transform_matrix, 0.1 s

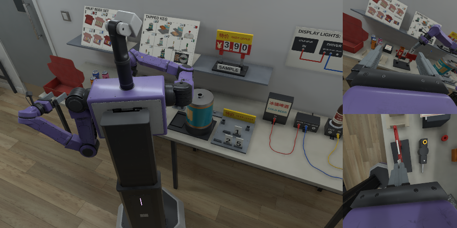R 515 84 1039, 12 32 -94, 93 -37 0, 3. L 245 428 1155, 90 -43 -7, -40 -89 20, 94. Base. Camera -895 -188 1977, 75 0 -66, -4 -100 -4
right matrix: 0.347 0.930 0.121 0.515 0.875 -0.367 0.315 0.084 0.338 -0.003 -0.941 1.039; gripper: 0.003
left matrix: 0.149 -0.405 0.902 0.245 0.157 -0.891 -0.426 0.428 0.976 0.205 -0.069 1.155; gripper: 0.094
base: 0.000 0.000 0.000

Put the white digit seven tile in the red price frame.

right matrix: 0.347 0.930 0.121 0.514 0.875 -0.368 0.316 0.083 0.339 -0.004 -0.941 1.008; gripper: 0.000
left matrix: 0.148 -0.405 0.902 0.245 0.157 -0.891 -0.426 0.428 0.976 0.205 -0.069 1.155
